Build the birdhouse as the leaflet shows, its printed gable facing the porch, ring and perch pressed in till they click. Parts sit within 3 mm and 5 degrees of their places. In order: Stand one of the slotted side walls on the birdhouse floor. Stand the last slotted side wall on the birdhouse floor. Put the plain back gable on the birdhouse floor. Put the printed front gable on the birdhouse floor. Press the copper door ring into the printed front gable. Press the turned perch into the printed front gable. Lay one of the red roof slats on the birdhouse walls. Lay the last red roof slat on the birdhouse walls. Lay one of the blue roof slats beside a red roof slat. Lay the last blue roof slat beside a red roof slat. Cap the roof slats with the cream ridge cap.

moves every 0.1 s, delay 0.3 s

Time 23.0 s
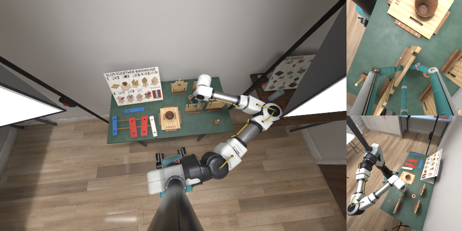C569 R545718355500600500490500600012t500492700i512507701m488507700e621645304

R475466493499485498500
R467473492498480497500
R463481491498478497500
R462488490498477497500
R462492490498476498500
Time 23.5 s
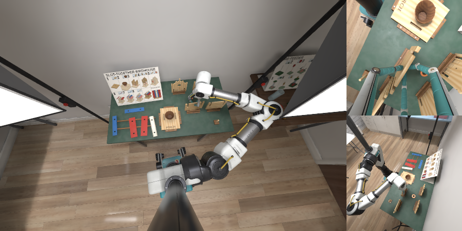C569 R541709354500600499483501599012t500491700i512507701m488507700e619640306

R462495490497476498500
R462496490497476498500
R462496490498477498500e470493520
R462497490498477498500e470492518
R463496490498477498500
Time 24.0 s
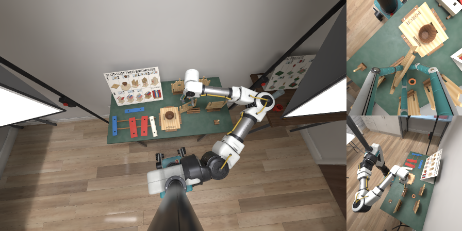C569 R527704350505600497453505588012t500491700i512507701m488507700e607635316

R463497490498477498500
R462496490498476498500
R462497490498476498500
R462496490498476498500
R462496489498477498500
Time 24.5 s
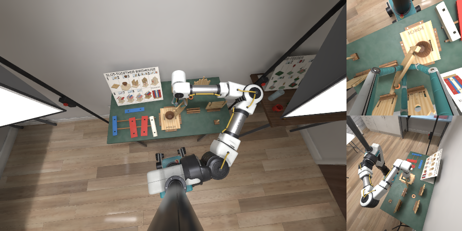C569 R512703346509599496427509568012t500491700i512507701m488507700e594632325

R462496489498477498500
R462497489498477498500e462496511
R462497490498477498500
R462498490498477498500
R462500489498476498500
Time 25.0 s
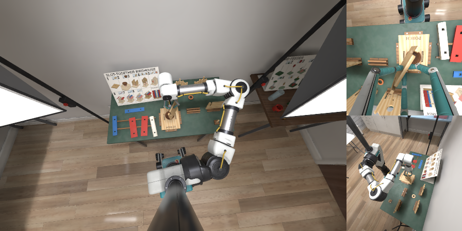C569 R498702343514599497409514540012t500491700i512507701m488507700e578631332

R463505489498477498500
R467514490499479498500
R472522492499482498500
R481527494500488499500
R489526497
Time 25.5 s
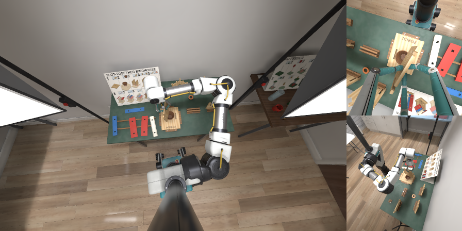C569 R482703339518598499402518504012t500491700i512507701m488507700e559631336

R496517498
R499509499500499500500
hold
hold
hold
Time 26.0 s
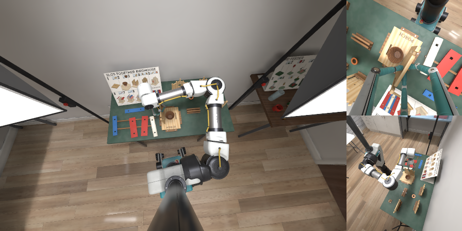C569 R476712338519598501402519491012t500491700i512507701m488507700e554636338

hold
R499499499
R497502499499501498500
R497503499498501498500
R497504499498501498500
R498504499
R499503499e499500500
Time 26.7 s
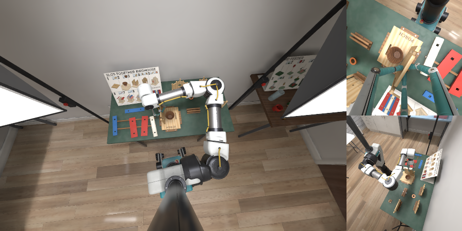C569 R476713338519598501402519491012t500491700i512507701m488507700e553637338

R499502499
R499502499
hold
R500502499
hold
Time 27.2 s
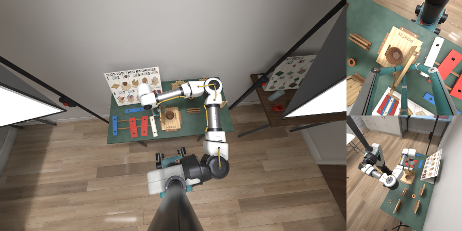C569 R475715338521598499403521491012t500491700i512507701m488507700e552637338

hold
R499499499
hold
hold
hold
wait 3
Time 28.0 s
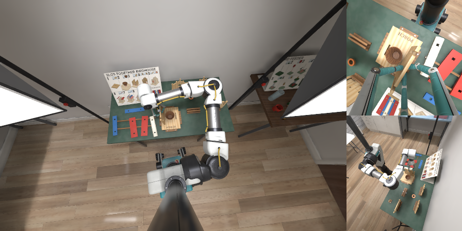C569 R475716338521598499403521491012t500491700i512507701m488507700e551637338

R499499498
hold
R497499498
R496499498
hold
R498500498
R500500498500500501500
R502501499500500502500
R505500500500500504500
R507500500500500505500
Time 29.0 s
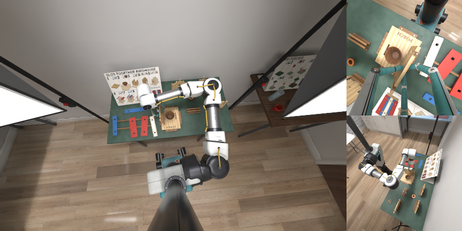C569 R475716337521598499403521491012t500491700i512507701m488507700e551638338

R508499500499500506500
R508499499499500507500
R508499500499500507500
R508500500499500507500
R508500500499500507500
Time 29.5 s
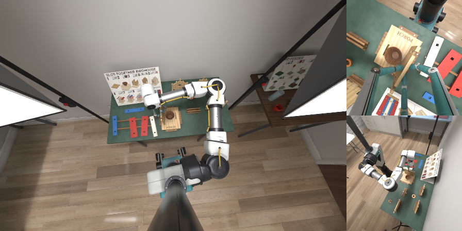C569 R477716338514599498401514491012t500491700i512507701m488507700e558639338

R508501500500500507500
R508501500500500506500
R505501499500500504500
R502502499
R499502499
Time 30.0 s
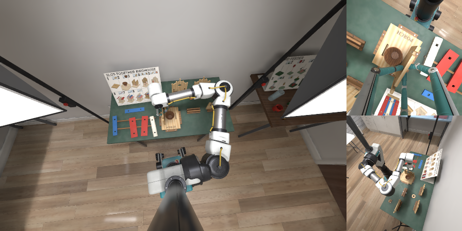C569 R480717338504600497400504491012t500491700i512507701m488507700e568642337

R499502499
hold
hold
Rt500505498i500500499m500499500
Rt500501500i499500500m500499500
Rt500499500i501500500m499500500
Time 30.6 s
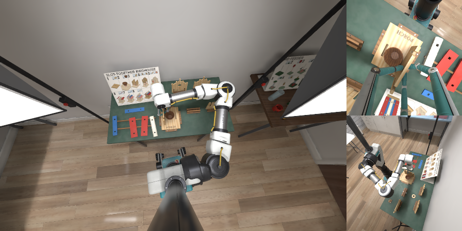C569 R480718338502600497400502491013t500491700i512508700m488508700e570643337

Rt500499500i501499500m498499500
Rt500499500i502500500m498500500
R499497499t500498500i503500500m497501500
R500485499t500492499i506502500m493503500
R503472500500502500500t500486498i509504499m489505499
R518465503500508500500t500485499i511506499m488506500
R535468505500515500500t500491500i507504499m493504500e536483487
R551477508501520500500i503502500m498501500
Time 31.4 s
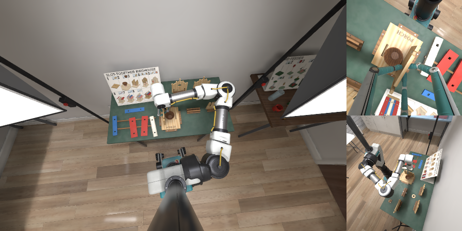C569 R480717338502600497400502491021t500486701i516509701m484510700e570642336

R558487509501523500500m501499500
R560494509500524499500
R560498510500525499500
R560499510500525499500
R561499510501525499500e552505468
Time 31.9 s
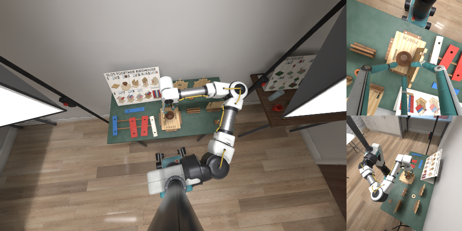C569 R494706341501600498401502511045t500471700i525514700m474515700e584637331

R561499510501525499500e550506466
R561499510501525499500e547505464
R560499510501525500500
R560499510501524500500
R560498509501524499500
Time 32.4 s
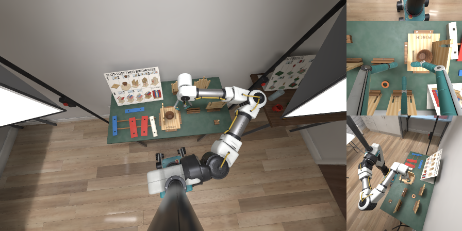C569 R519706346501600498410502544045t500471700i525514700m475514700e605639319

R561499509500524499500
R561499510500525499500
R561499510500525499500
R561499510501525499500
R560499510501525499500
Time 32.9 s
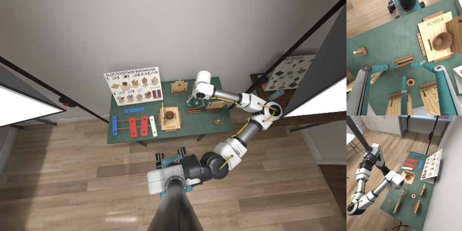C569 R546706351500600498434501575045t500471700i525514700m475514700e624644301

R560499510501525499500
R560498509501525499500
R558498509501524499500
R553499508501521500500
R541503506501517500500
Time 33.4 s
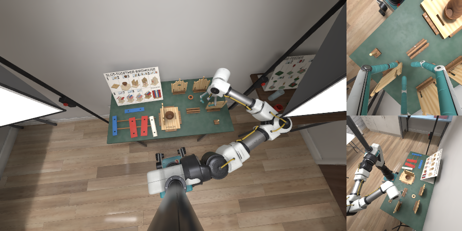C569 R568706355500600499461501592045t500471700i525514700m475514700e631647290

R529506504501512499500
R515505502
R506502500500503499500
hold
R500499499
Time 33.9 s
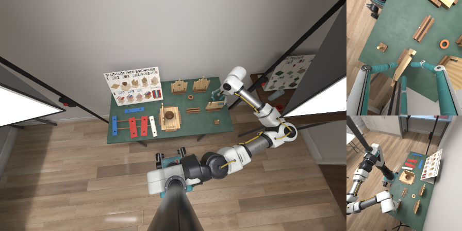C569 R588707359499600500488500599045t500471700i525514700m475514700e636650281

hold
hold
R499510499
R499521499
R499527498
R499524498
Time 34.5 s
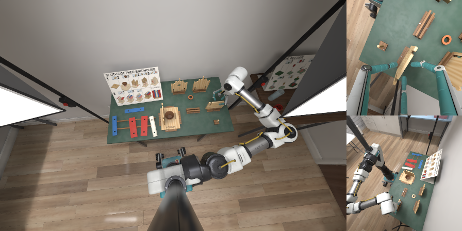C569 R590708359500600500490500600045t500471700i525514700m475514700e636650281

R499516498
hold
hold
hold
hold
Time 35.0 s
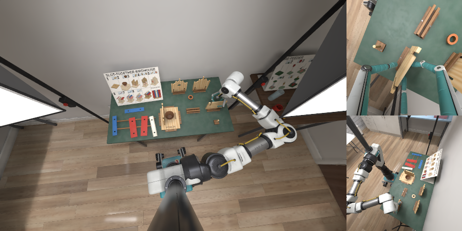C569 R590718359500600499490501600045t500471700i525514700m475514700e636652280

Rt500513500i490494500m512494500
Rt500516500i486492500m514492500
Rt500516500
Rt500516498
Rt500514497
Rt500519495i498498499
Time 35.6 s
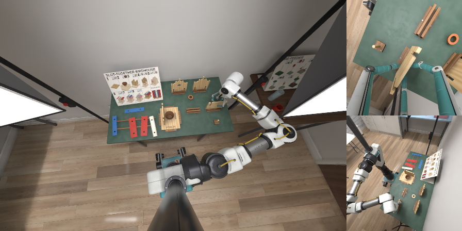C569 R590718359500600500490500600025t500482700i517510700m484509700e636652280

Rt500516495i498494498m502495498
Ri497490497m503490497
Ri496485496m503485496
Ri496480495m504480495
Ri495477494m504477494
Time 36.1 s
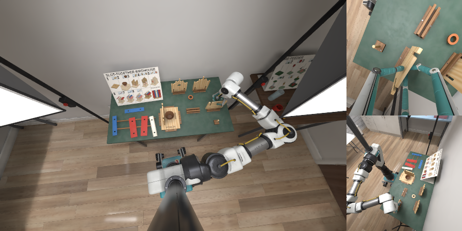C569 R590718359500600500490500600013t500495700i512512700m488512700e636652280

hold
hold
R498485499
R495474498500498500500
R484467496501492501500
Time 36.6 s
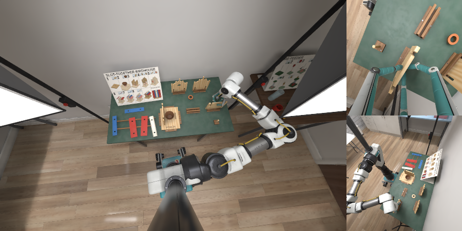C569 R590718359500600500490500600012t500489701i512505699m488505699e636652280

R472471492502485502500e498492506
R463480491502480502500e498492508
R460488489502478502500
R459494489501477502500
R458497489501477503500
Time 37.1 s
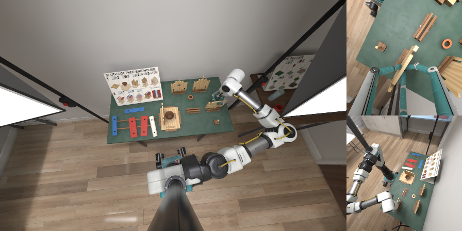C569 R584710358499600501480499598010t500486702i510503698m489502698e635650282

R458497490502477503500
R458498489502477503500
R458498489502476503500
R458499489502476503500
R458499490502477503500e492495515
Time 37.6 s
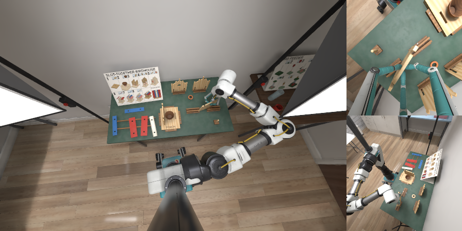C569 R568708354495600502450496587010t500486702i510503698m489502698e633648287

R458499490502477503500e491493515
R459498490502477503500
R459498489502477503500
R459498489502477503500
R458498490502477503500
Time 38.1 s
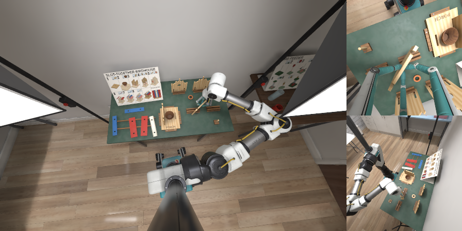C569 R552708351491600503427492568010t500486702i510503698m489502698e630646292

R458499490502477503500
R458499490502477503500
R458499489502477503500
R458498490502477503500e481495521
R458499490502477503500e480495521
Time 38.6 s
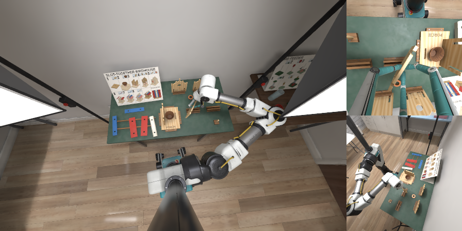C569 R536707347487599502410487541010t500486702i510503698m489502698e624644301

R459499490502477503500e478495521
R461502490502478503500
R465506491502480502500
R476512494502487502500
R486517496501493501500
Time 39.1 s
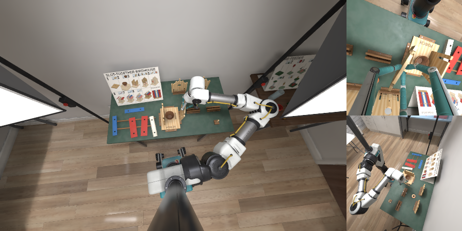C569 R519707343483599499402483509010t500486702i510503698m489502698e616642310

R495514497
R498508498
hold
hold
R500499499
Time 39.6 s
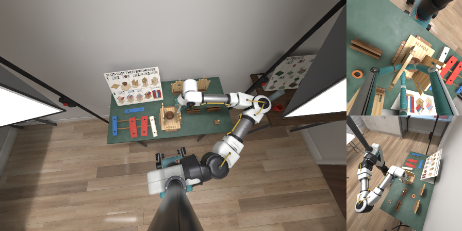C569 R510713341481598498402481491010t500486702i510503698m489502698e611644315

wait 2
R499498499
R497497499500499498500
R495495499499498495500
R493494498499498494500
R494495498499499494500
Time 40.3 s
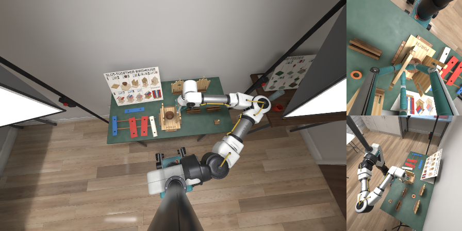C569 R510713341481598498402481491010t500486702i510503698m489502698e611644315

R496498498
R498501499
R499502499
R499502499
R499501498
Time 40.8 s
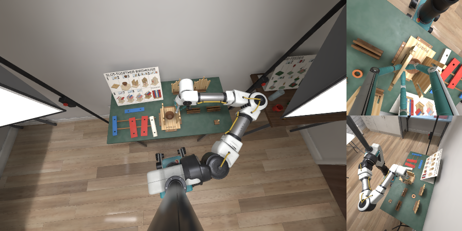C569 R509712341487599496401487489010t500486702i510503698m489502698e606642319

R499501498
R499502499
hold
hold
R499499499
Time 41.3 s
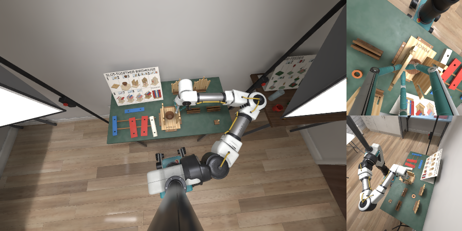C569 R508713341488599496401488489010t500486702i510503698m489502698e605643320

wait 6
R500499499
R501498499
R503499499
R503499499
hold
R500500499
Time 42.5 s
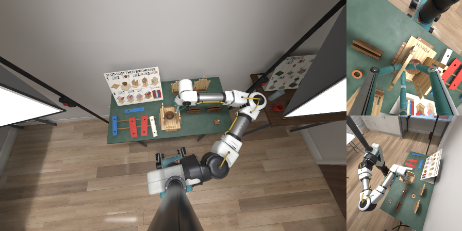C569 R509713341488599496401488489010t500486702i509502698m489502698e606643319

R497500499501500499500
R495500498501500497500
R493500498501500496500
R491499498501500495500
R491499498501500494500
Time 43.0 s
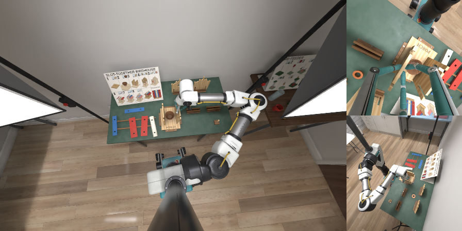C569 R509714341488599496401488489010t500486702i509502698m489502698e606643319

R490499498501500493500
R490500498501500493500
R490500498501500493500
R491501498501500494500
R491501498501500494500
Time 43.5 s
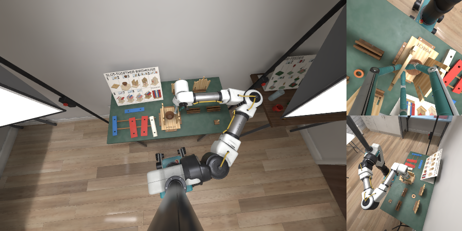C569 R507714341496600498401496489010t500486702i509502698m489502698e598641324

R491501498501500494500
R492501498500500495500
R495501498500500497500
R498502499
R500502499
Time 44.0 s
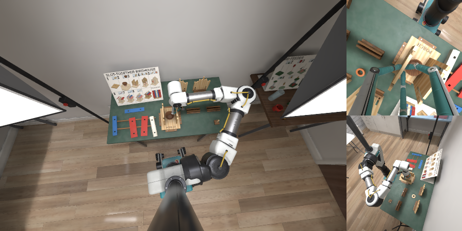C569 R504715340504600498401504489010t500486702i509502698m489502698e591640328

hold
hold
R499500499t500518494i502504502m499504502
Rt500508498i501502501m500502501
Rt500499500i500499500m500499500
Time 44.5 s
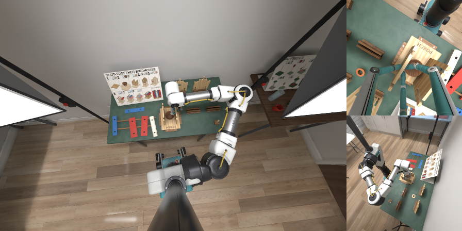C569 R504716340507600498401507489010t500486702i510502698m489502698e589640329

Rt500494501i501495499m499495499
Rt500495501i502497499m498497499
R499497499t500497500m497500499
R499485498t500496500i505502500m495502500
R500470499t500491498i509506501m490507501
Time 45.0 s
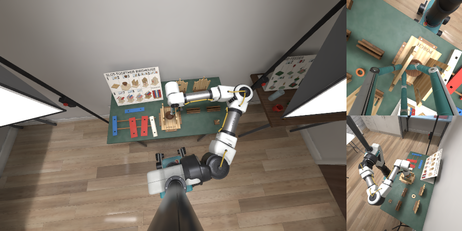C569 R504716340507600498401506489013t500485702i510505699m489504698e589640329

R501452500500499500500t500488497i513510501m487510501e503476494
R503442503500497500500t500491498m489509501e503472492
R512446513500490500500t500497499i505504501m495505501
R521458524499484500500m500501501
R528475532499479501500
